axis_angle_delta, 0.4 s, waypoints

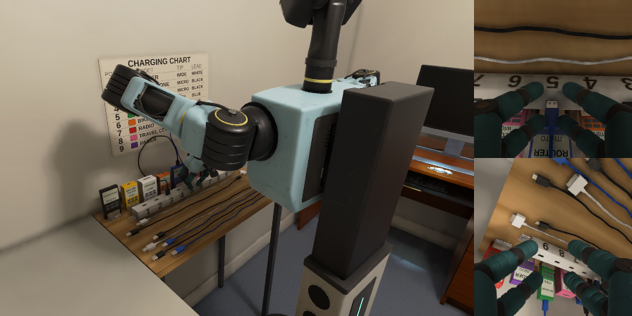R 404 -175 136, 29 28 -91, -69 73 0, 27, tips 19 -22 131, 19 22 131, -19 18 131, -19 -18 131. L 465 69 55, 37 3 -93, -15 99 -2, 17, tips 19 16 131, 19 -17 131, -19 -15 131, -19 12 130. Base. Camera -322 557 579, 68 -60 -42, -65 -76 5

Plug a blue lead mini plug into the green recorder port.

right position: 0.0 0.0 0.0; gripper: 2.7; index: 0.0 0.0 0.0; middle: 0.0 0.0 0.0; ring: 0.0 -0.1 0.0
left position: 0.0 0.0 -0.9; gripper: 1.7; thumb: 0.0 0.0 0.0; index: 0.0 0.0 0.0; middle: -0.1 1.2 -0.4; ring: 0.0 -1.3 -0.6
base: 0.0 0.0 0.0
